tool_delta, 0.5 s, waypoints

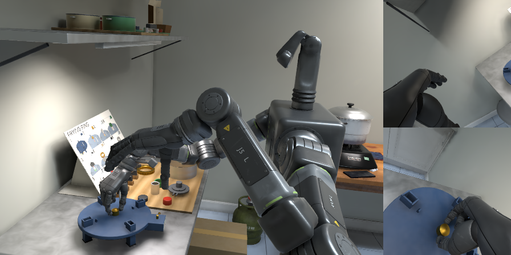R -224 573 948, 0 100 0, -63 0 -77, 16, tips 17 25 125, 16 68 125, 6 45 70, -10 41 62, -22 40 56. L -94 287 621, -29 95 5, 94 30 -15, 96, tips 15 12 123, 21 -106 124, 4 -106 125, -13 -107 122, -28 -104 102. Base. Camera 1510, 2 28 96, 100 -5 0

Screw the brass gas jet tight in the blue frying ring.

R500500500500500500484t490516499i510484497m500500500r500500500l500500500 L500500500 B500500500
